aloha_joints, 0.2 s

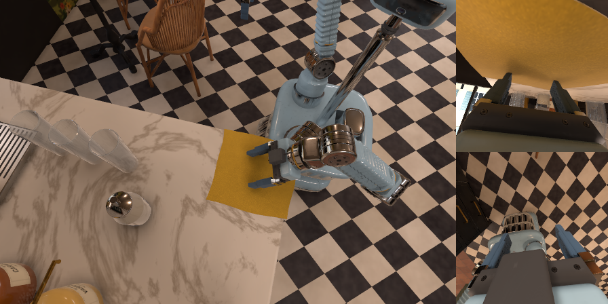R joints -21 8 2 74 -19 105 19, 424 -202 889, 0 0 -100, 0 -100 0, 94. L joints -30 -46 -13 98 -47 83 10, 257 478 950, 70 19 -68, -27 96 0, 80. Torso joints 235. Camera 275 695 1581, 9 -36 -93, -97 -25 0
[-0.521, -0.804, -0.229, 1.711, -0.819, 1.443, 0.182, 0.85, -0.364, 0.141, 0.033, 1.300, -0.338, 1.828, 0.332, 1.00, 0.235]

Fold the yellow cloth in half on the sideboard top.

[-0.506, -0.824, -0.187, 1.744, -0.793, 1.463, 0.201, 0.85, -0.364, 0.142, 0.033, 1.299, -0.338, 1.828, 0.332, 1.00, 0.235]
